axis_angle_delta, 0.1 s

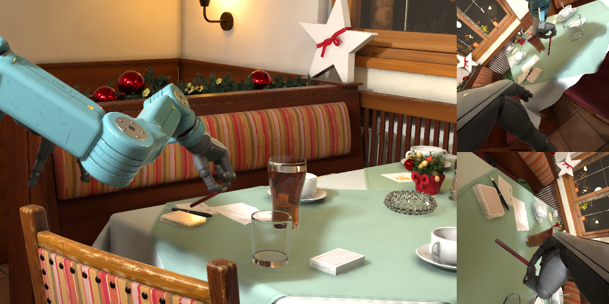R 603 -241 112, 16 -41 -90, 93 38 -1, 0, tips 18 37 106, 19 54 108, 7 44 68. L 349 -17 129, -4 0 -100, -100 0 4, 96, tips 15 12 123, 21 -106 124, 4 -106 125. Camera -305 -1414 508, 60 77 -21, 79 -61 2

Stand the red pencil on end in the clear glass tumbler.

right position: 0.4 -3.0 3.7; rotation: -0.95 -0.31 -0.05 10.5; gripper: 0.0; thumb: 0.0 0.2 -0.1; index: 0.1 -0.2 -0.2; middle: 0.0 0.0 0.0
left position: 0.0 0.0 0.0
